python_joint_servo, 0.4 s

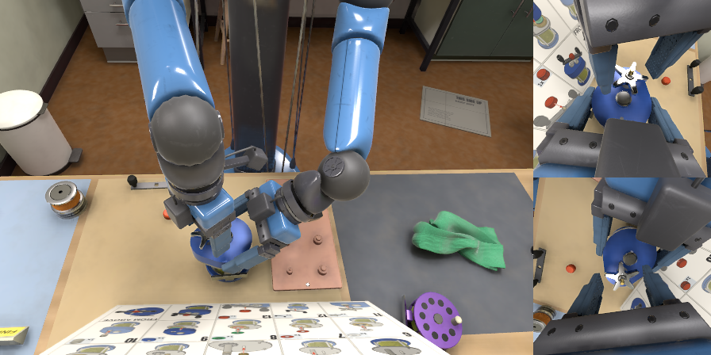R joints -24 27 59 0 -85 67, 545 -6 116, 0 0 -100, 67 74 0, 64. L joints -3 13 56 57 -60 -94, 538 26 79, 25 -75 -62, -95 -32 0, 86. Torso joints 845. Base. Camera 797 95 600, -61 -3 -79, -10 99 4
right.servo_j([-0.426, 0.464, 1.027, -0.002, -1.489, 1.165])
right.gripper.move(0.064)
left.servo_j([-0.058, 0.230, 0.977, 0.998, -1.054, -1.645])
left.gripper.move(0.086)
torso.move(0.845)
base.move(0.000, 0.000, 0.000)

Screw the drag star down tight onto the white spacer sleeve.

right.servo_j([-0.423, 0.472, 1.013, 0.002, -1.490, 0.225])
left.servo_j([-0.058, 0.231, 0.975, 0.998, -1.053, -1.645])
left.gripper.move(0.078)
